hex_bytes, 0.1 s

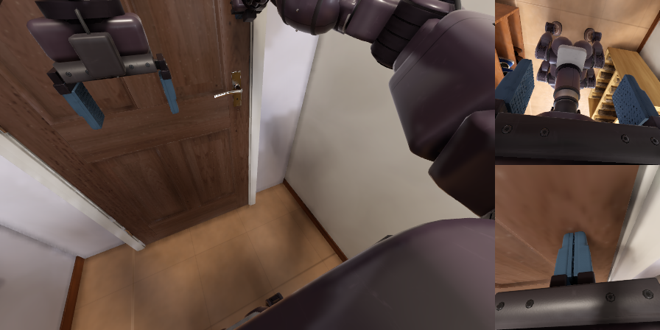R -29 45 747, -39 37 84, 91 1 41, 0. L -168 122 237, 0 100 0, 91 0 41, 94. Camera 1309, 0 72 70, 100 0 0

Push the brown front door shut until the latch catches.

79D7F172E7F28097E692F8017FA800800800800000
